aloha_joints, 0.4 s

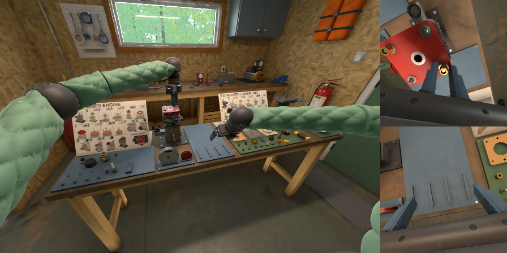R joints 114 73 -114 136 -119 70 -111, 648 -337 126, 57 0 -82, -1 -100 0, 106. L joints 101 8 -88 66 -81 97 -68, 894 -132 245, -1 0 -100, 80 -60 -1, 21. Torso joints 523. Base. Camera 150 -29 517, 83 -22 -50, -26 -97 0
[1.770, 0.136, -1.539, 1.159, -1.416, 1.699, -1.181, 0.19, 1.996, 1.279, -1.991, 2.380, -2.077, 1.218, -1.931, 0.96, 0.523, 0.000, 0.000, 0.000]

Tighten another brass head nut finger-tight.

[1.788, 0.139, -1.570, 1.165, -1.390, 1.674, -0.266, 0.19, 1.996, 1.279, -1.991, 2.380, -2.077, 1.218, -1.931, 0.96, 0.523, 0.000, 0.000, 0.000]
